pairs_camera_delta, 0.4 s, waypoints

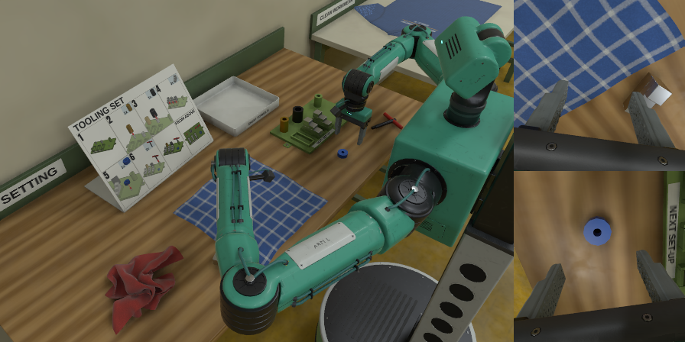R 310 -119 1490, 0 72 69, -77 -44 46, 77. L -58 130 1198, 0 72 70, 7 70 -72, 65. Base. Camera 1023, -1 -72 -69

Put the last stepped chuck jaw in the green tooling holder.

R: position x=+0 y=+0 z=+0 | L: position x=-36 y=+51 z=-50 rotation rx=-0.2 ry=+14.4 rz=+14.1
